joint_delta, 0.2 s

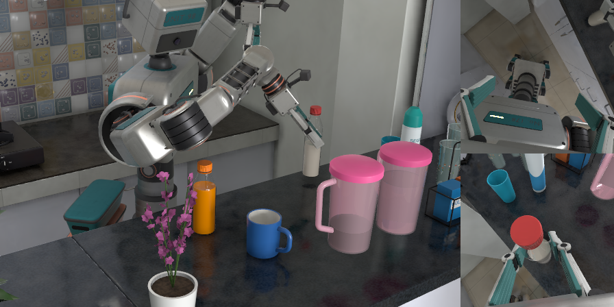R joints 125 51 -91 123 -124 98 -146, 551 -214 129, 63 11 -77, 17 -98 0, 45. L joints 147 1 -88 72 -88 136 -151, 341 -42 280, 0 0 -100, 0 -100 0, 144. Torso joints 278. Camera 609 -1931 793, -16 91 -39, 98 18 3

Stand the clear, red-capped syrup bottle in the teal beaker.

R534487512460529527461495
